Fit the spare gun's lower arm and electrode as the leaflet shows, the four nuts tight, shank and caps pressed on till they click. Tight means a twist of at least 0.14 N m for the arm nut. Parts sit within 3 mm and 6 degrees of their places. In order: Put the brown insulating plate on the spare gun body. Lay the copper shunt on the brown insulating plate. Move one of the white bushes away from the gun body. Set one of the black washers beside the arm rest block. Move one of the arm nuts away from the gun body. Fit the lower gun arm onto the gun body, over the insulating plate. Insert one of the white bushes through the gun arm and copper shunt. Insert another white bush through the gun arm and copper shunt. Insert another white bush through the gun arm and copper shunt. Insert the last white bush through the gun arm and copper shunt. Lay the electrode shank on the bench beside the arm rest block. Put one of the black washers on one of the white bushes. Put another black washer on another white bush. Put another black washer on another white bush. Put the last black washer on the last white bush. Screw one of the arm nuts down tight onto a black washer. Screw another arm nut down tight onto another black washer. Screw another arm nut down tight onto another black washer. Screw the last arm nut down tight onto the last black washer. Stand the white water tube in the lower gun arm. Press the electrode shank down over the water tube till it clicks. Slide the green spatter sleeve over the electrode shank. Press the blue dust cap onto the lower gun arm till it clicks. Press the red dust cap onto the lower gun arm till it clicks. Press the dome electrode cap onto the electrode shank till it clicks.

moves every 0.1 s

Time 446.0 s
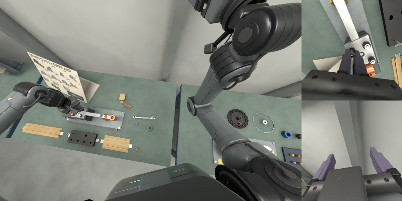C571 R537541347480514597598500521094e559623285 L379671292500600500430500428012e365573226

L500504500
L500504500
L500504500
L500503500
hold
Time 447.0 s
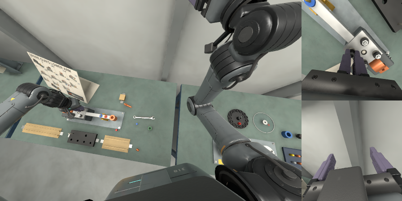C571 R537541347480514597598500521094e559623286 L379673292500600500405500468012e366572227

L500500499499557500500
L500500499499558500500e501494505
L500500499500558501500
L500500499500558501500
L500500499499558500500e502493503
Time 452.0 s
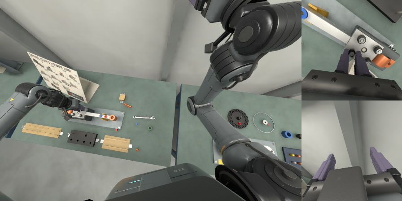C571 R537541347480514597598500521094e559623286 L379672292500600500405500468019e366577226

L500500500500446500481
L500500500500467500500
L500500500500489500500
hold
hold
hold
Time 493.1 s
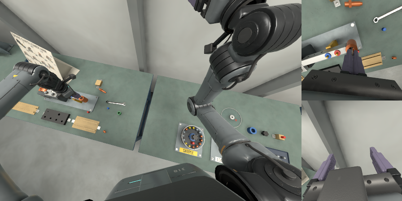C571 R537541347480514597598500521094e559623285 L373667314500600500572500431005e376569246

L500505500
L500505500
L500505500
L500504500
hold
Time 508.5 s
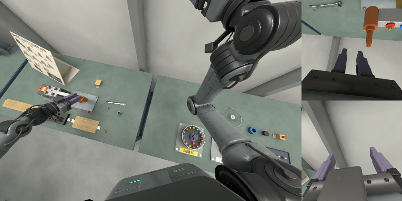C571 R537541347480514597598500521094e559622286 L385654309542562566416499555034e361578194

L550521480484542514500
L548525480486542516500
L546527480489541519500e511511557
L543528481492541520500
L540529483495540520500
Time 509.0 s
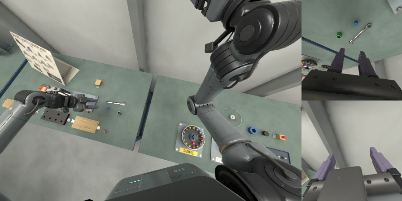C571 R537540347480514597598500520094e559622286 L410667299547587511479499598038e365585221

L539531484498539520500
L538532485501538520500
L537532487504537520500
L534531490506535518500e524506536
L530529492507531514500e522504530
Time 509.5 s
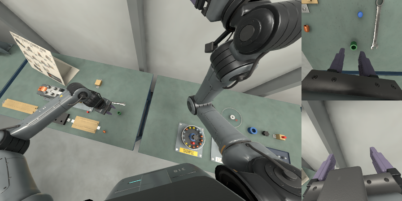C571 R537540347480514597598500521094e559622286 L430684291512599493548500588038e378591243

L523525494507524510500e518507520
L515520495505515506500
L508513498503508503500
L503506500
hold
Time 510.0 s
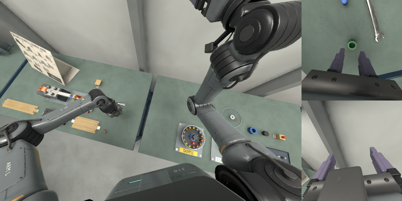C571 R537541347480514597598500521094e559622286 L438694289500600500570500572038e384595249

hold
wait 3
L500501499
hold
hold
hold
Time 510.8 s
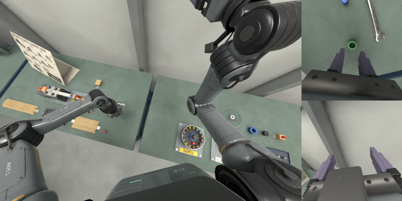C571 R537541347480514597598500521094e559622286 L438694289500600500569500572038e384595249

L496505503500500501500
L493511506
L494518505
L496523503
L498520502
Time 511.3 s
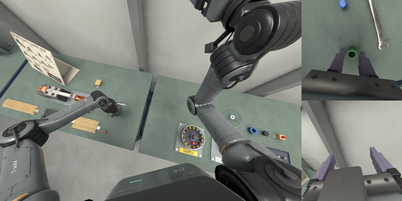C571 R537541347480514597598500521094e559622286 L435703291499600500569501572038e386598249

L500512501
L500505501
hold
hold
L500500500500500500462
hold
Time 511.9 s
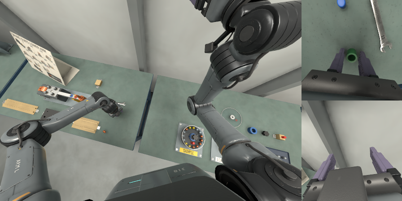C571 R537541347480514597598500521094e559622286 L435705291499600500569500572038e387600249

hold
hold
hold
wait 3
L499493500
L496484501500501500500
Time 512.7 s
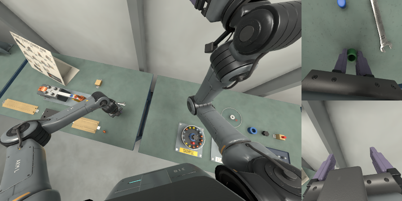C571 R537541347480514597598500521094e559622286 L435704291499600500569500572026e386599249

L486473506500504500500
L474466510500506500500
L466463512500508500500
L463463513500509500500
L461465514500509500500
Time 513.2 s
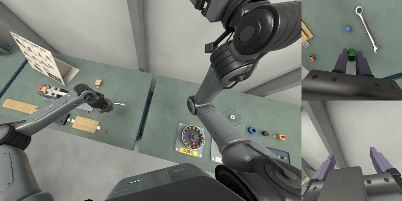C571 R537541347480514597598500521094e559622286 L421686296500600501578500563026e378588245

L460466514499509500500e488475492
L459467514499510500500
L459468515500510500500e492474495
L459469515500510500500e494473496
L458469515500510501500e497473499
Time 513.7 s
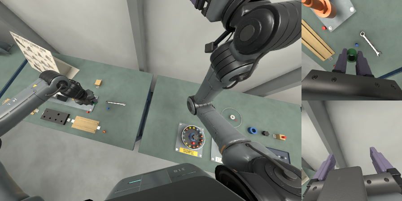C571 R537540347480514597598500521094e559622286 L398668305500600500588500547026e373574241

L457470515500510501500e499470501
L457472516500510500500e502469504
L457476515500510500500e504475505
L461481514500509500500e506484508
L475494509500506501500e504495506
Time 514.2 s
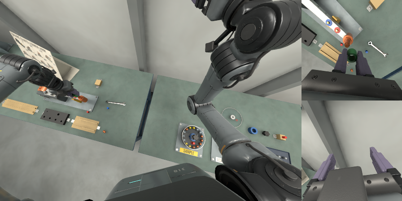C571 R537540347480514597598500521094e559622286 L375653313500600500595500530026e374560243

L490506504e503502505
L498508501
hold
hold
hold
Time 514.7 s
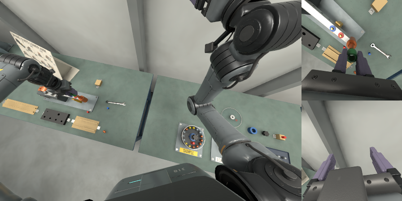C571 R537540347480514597598500521094e559622286 L373655314499600500596501528026e375561245

hold
L499502499500501499500
L499504499
L499505499
L500505500
L500506500
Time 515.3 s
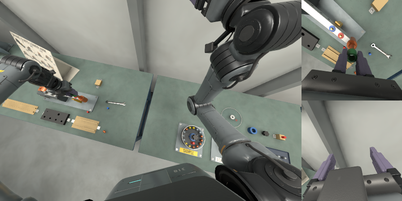C571 R537540347480514597598500521094e559622286 L372657314500600500596500527026e375562245

L501506500
L501505500
L500505500
L499505500
L500505500
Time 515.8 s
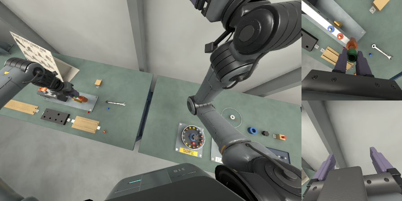C571 R537540347480514597598500521094e559622286 L372660314500600500596500527026e375563245

L500505500
L500506500
L500506500
L500505500
L500505500
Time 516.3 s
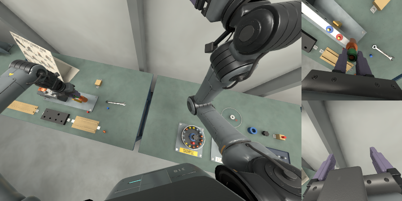C571 R537540347480514597598500521094e559622286 L372663314500600500596500527026e375565246

L500505500
L500505500
L500505500
L500506500
L500506500
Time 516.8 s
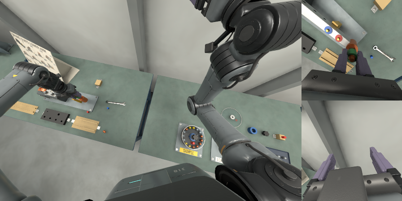C571 R537540347480514597598500521094e559622286 L372666314500600500596500527026e376567246

L500505500
L500504500
L500503500
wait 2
L500500500500500500510
L500500500500500500509
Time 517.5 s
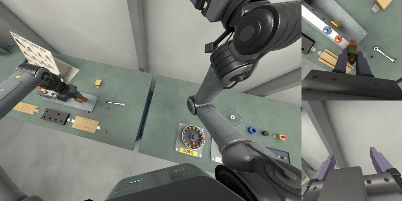C571 R537540347480514597598500521094e559622286 L372668314500600500596500527026e376568247

hold
hold
hold
hold
L500499500
L500494500
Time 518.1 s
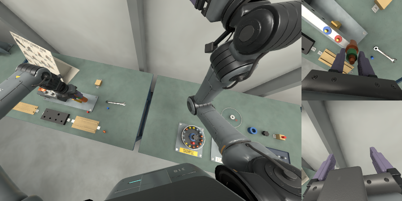C571 R537540347480514597598500521094e559622286 L372668314500600500596500527035e376567247

L501487500
L504475499
L510467496500500500492
L525479491
L541499485
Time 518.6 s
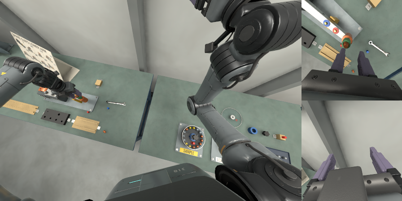C571 R537540347480514597598500521094e559622286 L380657311500600501596500527035e373562243

L547516482e497503496
L545524484
L540530486
L537535486
L533539488
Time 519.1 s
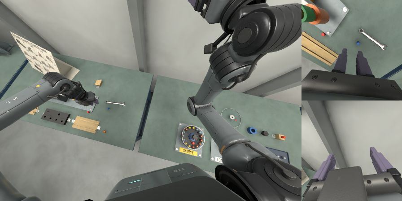C571 R537541347480514597598500521094e559623285 L403673302500600500596500527027e374568244

L527543490
L520547493
L513546495e512523513
L507536497
L502523499
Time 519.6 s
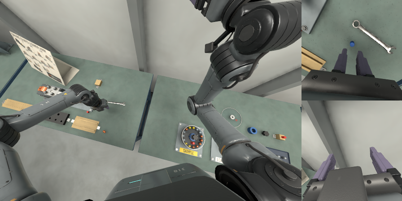C571 R537540347480514597598500521094e559622286 L411695299500600500596500527027e379580249

L500510500
L500503500
hold
hold
L498505504
L497511508
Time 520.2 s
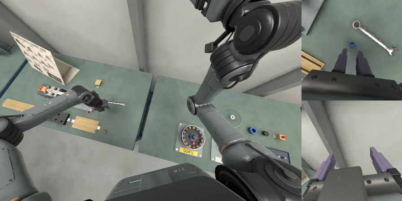C571 R537540347480514597598500521094e559622286 L411697300500600500596500527027e380582250

L498517507
L499520504
L499517502
L499511500
L500505500
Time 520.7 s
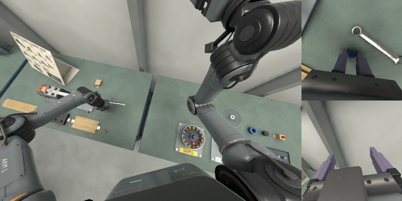C571 R537540347480514597598500521094e559622286 L410706302500600500596500527027e384587253

hold
L500500500
L500500500500500500473
hold
L500500500
hold
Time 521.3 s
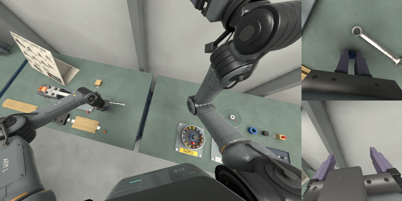C571 R537540347480514597598500521094e559622286 L410706302500600500596500527014e384587253

hold
hold
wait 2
L500493500
L500484500
L498471501
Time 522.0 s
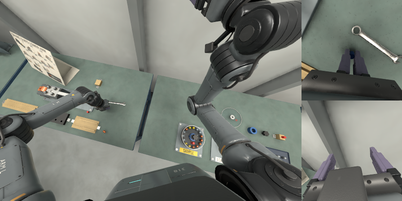C571 R537540347480514597598500521094e559622286 L410703302500600501596500527014e383585252

L497459501
L495452501
L493450502e490471494
L489450504
L485452505
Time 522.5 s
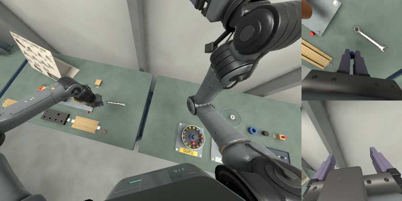C571 R537540347480514597598500521094e559622286 L407677303500600501596500527014e376571247

L479454506
L473457507
L466463509
L461471511
L456480512
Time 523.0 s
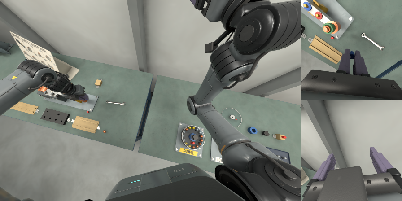C571 R537540347480514597598500521094e559622286 L391656308500600500596500527014e373561241

L453489513
L451498514e506497509
L452506514500500501500
L453515514
L456523512
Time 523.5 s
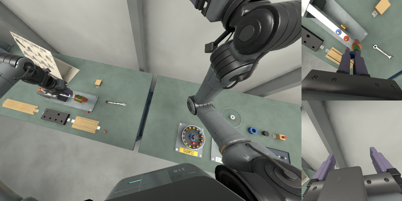C571 R537540347480514597598500521094e559622286 L364656315500600500596500527014e376562247

L464529510
L473531508
L485526504
L495517501
L499508500
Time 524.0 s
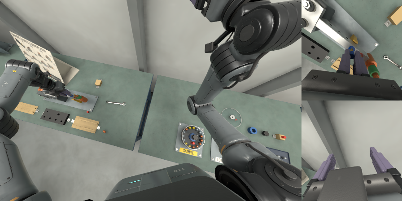C571 R537540347480514597598500521094e559622286 L352669319500600500596500527014e385573257

L500503500
hold
hold
hold
L500502500
L500504500500499500500
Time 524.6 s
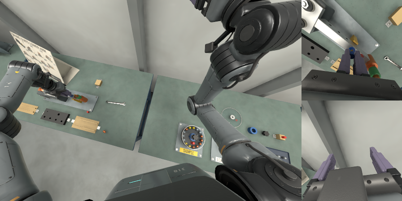C571 R537540347480514597598500521094e559622286 L352670319500600500596500527014e385574257

L501505500
L501505500
L500505500
L500504500
L500504500
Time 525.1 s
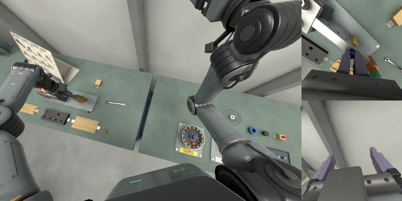C571 R537540347480514597598500521094e559622286 L352673319500600500596500528014e386575257

L500504500
L500503500
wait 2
L500501500
L500502500
L500503500
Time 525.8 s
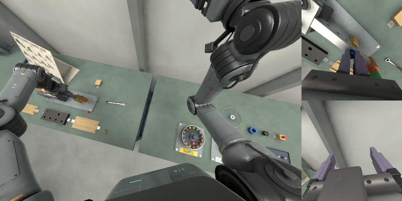C571 R537540347480514597598500521094e559622286 L352674319500600500596500528014e387577258

L500504500
L500505499
L500507499
hold
hold
hold
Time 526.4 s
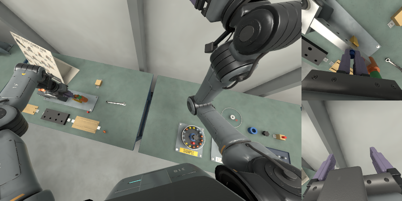C571 R537541347480514597598500521094e559622286 L352674319500600500596500528014e387577258

L500503500
L500501500
L500499500
L500498500
hold
hold
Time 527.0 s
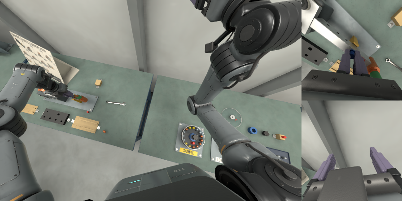C571 R537540347480514597598500521094e559622286 L352674319500600500596500528014e386577258

hold
hold
hold
L500500500
hold
hold
hold
L500500500500500500510
L500500500500500500508
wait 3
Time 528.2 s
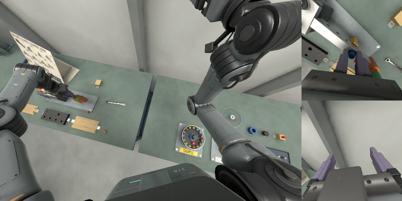C571 R537540347480514597598500521094e559622286 L352674319500600500596500528022e387577258

hold
L500497500
L500490500
L501483498500495500500
L505477493499481500500
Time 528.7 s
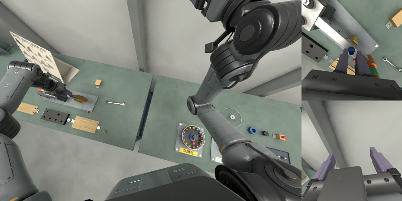C571 R537540347480514597598500521094e559622286 L352669318500600500594500535022e385574256

L508476488499468499504
L510480486499460499500
L511485484498456498500
L512489484499455498500e484492479
L511492485499455498500e487490479
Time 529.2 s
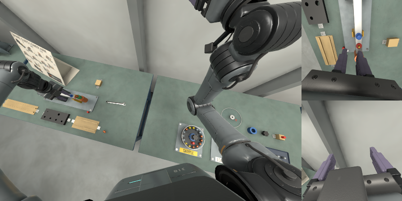C571 R537541347480514597598500521094e559623286 L358660310502600499542500591026e374569245

L511495485499455498500e486493481
L511498485499455498500e486497479
Re500499501 L511500485500455498500e488498477
L511505485501455498500e488503475
L511509486501455498500e489508477
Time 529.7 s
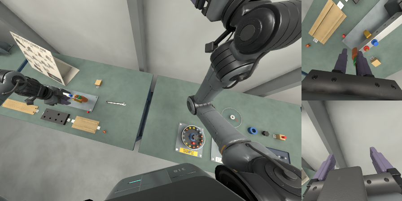C571 R537540347480514597598500521094e559622286 L364660302505600503458499591026e367566232

L511516485501456497500e490512478
L511522486501456498500e493511480
L510531486501457499500e495516483
L509542489502463499500
L506549491502471499500
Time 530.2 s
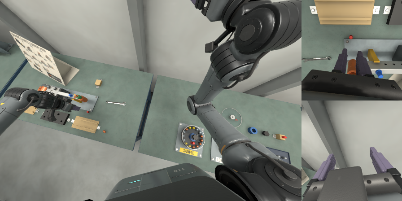C571 R537540347480514597598500521094e559622286 L369677295503600509407500537026e364574223

L504551494501482499500
L502547497500491500500
L500534499
L500520500
L499509500501500500500
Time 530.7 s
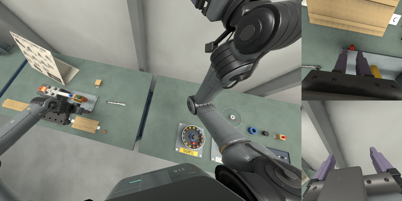C571 R537540347480514597598500521094e559622286 L370696294502599510403500525026e367584226

hold
hold
hold
L499504497
L498510494
L498517495
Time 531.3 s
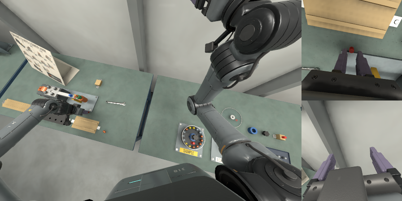C571 R537540347480514597598500521094e559622286 L369698292502599510403500524026e367585225

L500520498
L501517500
L500511500
hold
hold
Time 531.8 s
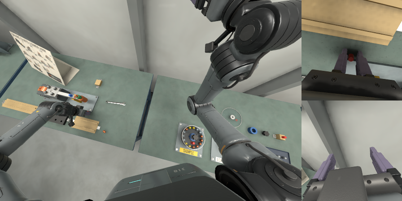C571 R537540347480514597598500521094e559622286 L369706292502599510403500524026e369589227

L500500500500500500474
hold
hold
hold
hold
hold
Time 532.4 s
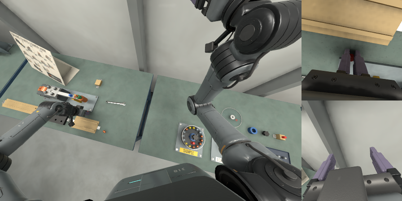C571 R537540347480514597598500521094e559622286 L369706292502599510403500524014e369589227

hold
hold
L500494500
L500486501
L499473502e494484495
L499462503
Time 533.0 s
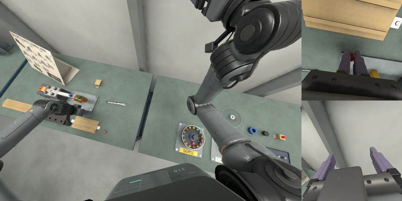C571 R537540347480514597598500521094e559622286 L369697293502599511403499524014e367586225

L497456505
L497454507
L495454513
L492456519
L489462526
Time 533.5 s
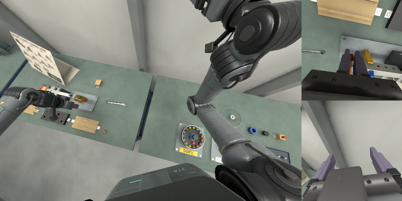C571 R537540347480514597598500521094e559622286 L366672300502599511403500524014e365576223

L487470533e509489529
L486485535e514493534
L486498533
L492507520
L497510508
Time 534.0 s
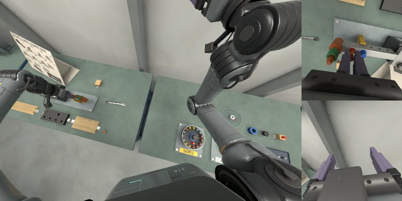C571 R537540347480514597598500521094e559622286 L360668314503599510403500524014e371574239

hold
hold
L500500500
hold
hold
L500502500
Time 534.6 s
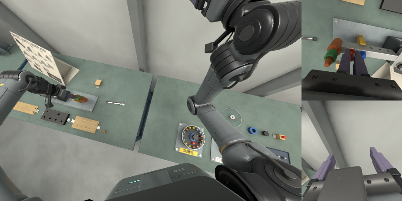C571 R537540347480514597598500521094e559622286 L360670315502599510403500524014e372575240

L500504500
L500505500
L500504500
L500504500
L500504500
